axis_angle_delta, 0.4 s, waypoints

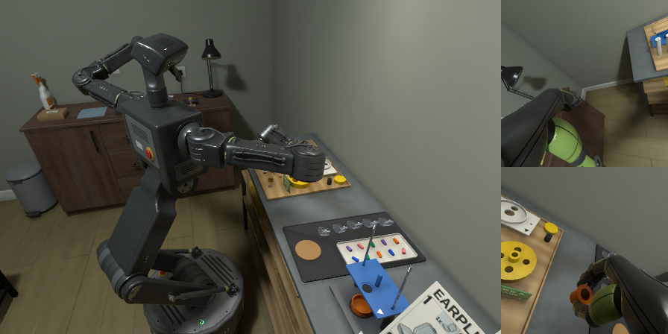R 390 -306 153, 2 -2 -100, 73 -69 3, 19, tips 16 30 124, 24 65 125, 6 64 125, -10 42 56, -22 41 51. L 313 483 385, 0 0 -100, -100 0 0, 96, tips 15 12 123, 21 -106 124, 4 -106 125, -13 -107 122, -28 -104 102. Base. Camera -376 -891 815, 56 62 -55, 73 -68 -3

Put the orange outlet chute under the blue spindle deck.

right position: -1.5 -8.9 4.6; rotation: -0.01 0.03 -1.00 9.3; gripper: 0.4; thumb: 0.0 0.5 -0.1; index: 0.0 -0.2 0.0; middle: 0.0 -0.4 -0.1; ring: 0.0 0.1 0.0; little: 0.0 0.0 0.0
left position: 0.0 0.0 0.0; rotation: -0.64 0.77 -0.02 0.1
base: 0.0 0.0 0.0
